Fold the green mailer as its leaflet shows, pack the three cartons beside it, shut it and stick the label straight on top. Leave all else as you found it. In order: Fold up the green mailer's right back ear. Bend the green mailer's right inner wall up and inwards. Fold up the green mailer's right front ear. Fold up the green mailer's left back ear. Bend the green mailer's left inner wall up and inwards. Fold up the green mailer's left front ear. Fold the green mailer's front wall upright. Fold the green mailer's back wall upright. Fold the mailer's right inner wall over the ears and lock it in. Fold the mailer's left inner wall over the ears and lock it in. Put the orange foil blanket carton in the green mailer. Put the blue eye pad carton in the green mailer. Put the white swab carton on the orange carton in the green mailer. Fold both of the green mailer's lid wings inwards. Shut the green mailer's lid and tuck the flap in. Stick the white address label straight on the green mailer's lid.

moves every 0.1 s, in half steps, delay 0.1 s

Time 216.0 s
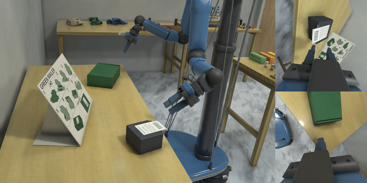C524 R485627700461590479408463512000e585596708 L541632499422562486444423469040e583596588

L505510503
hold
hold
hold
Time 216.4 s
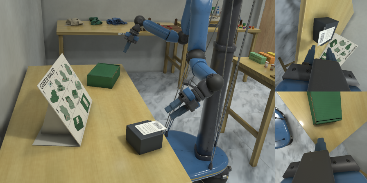C524 R486627700461590479408463512000e585596708 L542635500423562486444423469040e583596588

hold
L500526500500498500500
L502552499502496499500
L492548494
L479532487
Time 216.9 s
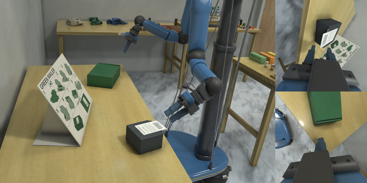C524 R486627700461590479408463512000e585596708 L542640500423562485444424467040e583596588

L464516478
L454504473500500500487
L464500478
L479498487500500500476
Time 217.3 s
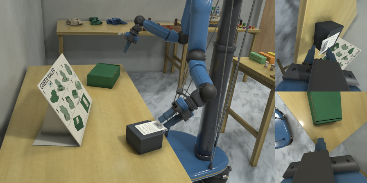C524 R485627700461590479408463512000e585596708 L534645495423562485444424467040e581595582

L492490496
L499482498498500501483
L496480495
L496484498500500500492
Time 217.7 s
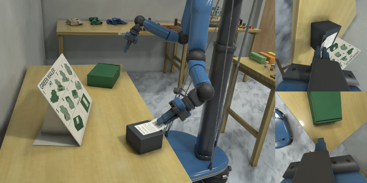C524 R486627700461590479408462512000e585596708 L532642494423562485444423468008e581595582

L498490501
L501496502
hold
L502492499
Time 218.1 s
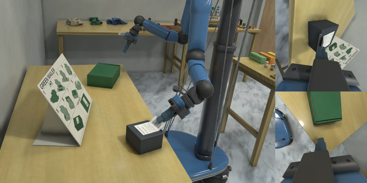C524 R485627700461590479408463512000e585596708 L532641494423562485444424468000e581595582

L499464498
L496434498
L495420497
L495420497
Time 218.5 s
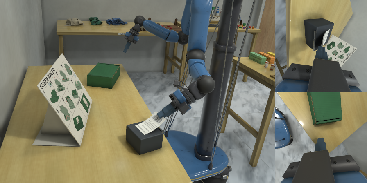C524 R486627700461590479408463512000e585596708 L531633494423562485444423468000e581595582

L495420497500500500500
L490420503
L470420535500506500500
L448426569500512500500
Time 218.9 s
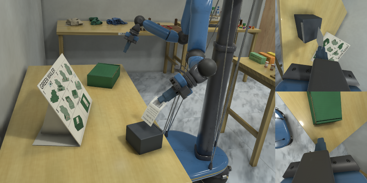C524 R486627700461590479408463512000e585596708 L530615493424563485444424467000e581595580

L436438592501514502500
L429448602501516502500
L427454607501516502500
L427458607501514502500
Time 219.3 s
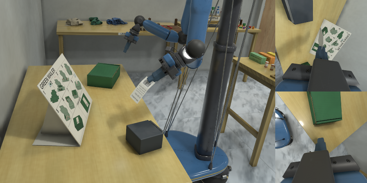C524 R485627700461590479408463512000e585596708 L517600512423563492441424473000e579596588

L430462607501516502500
L432466610498516501500
L437472616500516500500
L444478621501516502500
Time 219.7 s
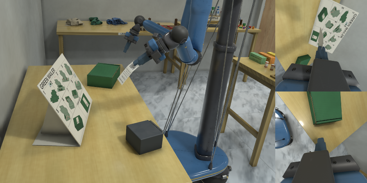C524 R485627700461590479408463512000e585596708 L501592536422563501438424480000e580597596

L452488625501514502500
L460496628501514502500
L466502632501516502500
L473508634501516502500
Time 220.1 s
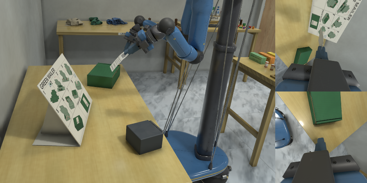C524 R485627700461590479408463512000e585596708 L490589568423563510436424487000e587597604

L480516633501516502500
L483520633501516502500
L487524632500514500500
L493528633500514500500
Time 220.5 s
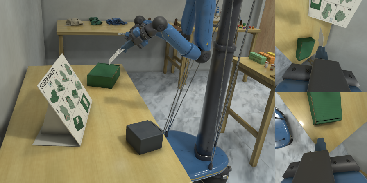C524 R486627700461590479408463512000e585596708 L485592597424563519436424494000e598595603

L497532632501516502500
L500536632501516502500
L503538632500516500500
L504540631502516499500
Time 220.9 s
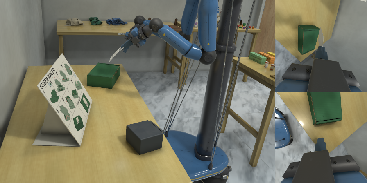C524 R486627700461590479408463512000e585596708 L485599626426562526436424501000e599595596

L506540630502516499500
L508540626500516500500
L508534605501512502500
L508526573501510502500
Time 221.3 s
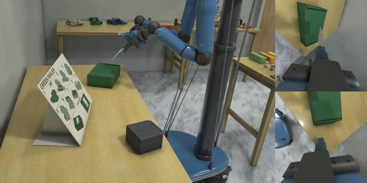C524 R485627700461590479408463512000e585596708 L486607654430562534436424507000e592596594

L505514537
L502504512
hold
hold
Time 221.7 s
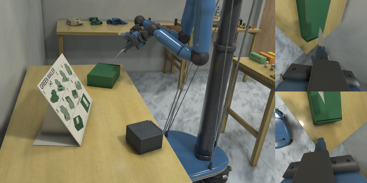C524 R485627700461590479408463512000e585596708 L487610661430562536437423509000e590596594

hold
B504502500
B512506500
B520510500
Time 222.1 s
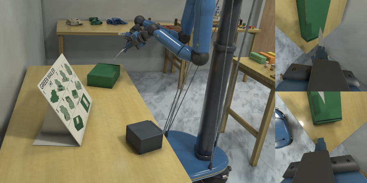C524 R485627700461589479408462512000e585596707 L487610661430562537437423509000e589596594

B526513500
B531515501
B534516501
B534516500
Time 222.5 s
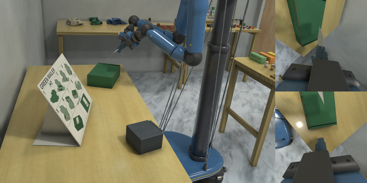C524 R471627695461590479408463512000e569596702 L473610655430562536436423509000e574596588

B532515500
B527514500
B522511500
B515507500
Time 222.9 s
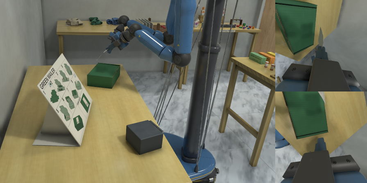C524 R458627690461590479408463512000e558596698 L460610651431562536436423509000e563596585

B507503500
L505498503
hold
hold
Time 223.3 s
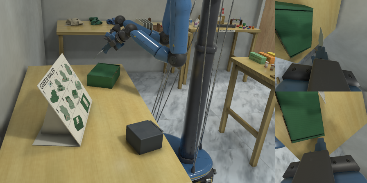C524 R454627689461590479408463512000e554596697 L455610649431562537436423509000e559596583

hold
hold
hold
hold
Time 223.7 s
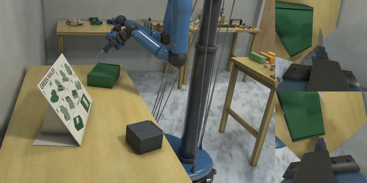C524 R454627689461590479408463512000e554596697 L456610650430562537436423509000e559596583

hold
L507506531
R501500504 L511516558
R497504528496500493500 L512524555
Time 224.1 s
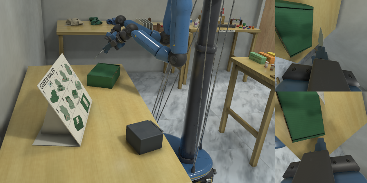C524 R454627689461590479408463512000e554596697 L457611652430562536436423509000e558596584

R493508542494500484500 L510536538
R485502494492500478500 L508550519
R479496434491500476500 L511560504
R480492403491500474500 L515554496
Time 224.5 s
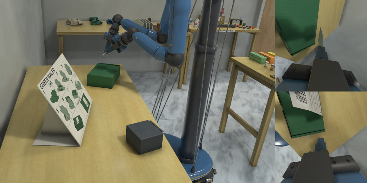C524 R453628692470592475405473513000e547595698 L459619661430562536437423509000e556597584

R486496398491500474500 L519542495
R488512404490500475500 L525538495
R490530415491500476500 L529540497
R494540443494500487500 L524540498
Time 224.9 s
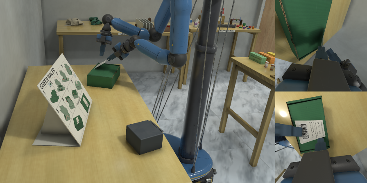C524 R449629671489594469401493515000e533592694 L463630660430562536437423509000e559596581

R497544468 L519536498
R498546478 L513534497
R498544481 L507530499
R498538488 L503516500
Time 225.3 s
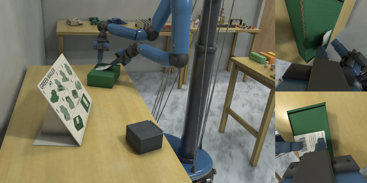C524 R447638661495594466401500515000e529590692 L467638660430562536437423509000e560596578

R499530496 L500504500500500500513
R500516500
hold
hold
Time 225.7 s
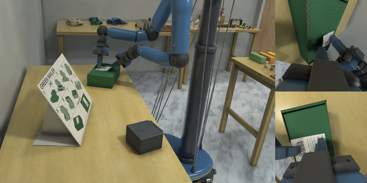C524 R447644659494594466401500515000e529590691 L468640660430562536437423509006e560596578

L503500500
L519500498
L536498494
L546496493
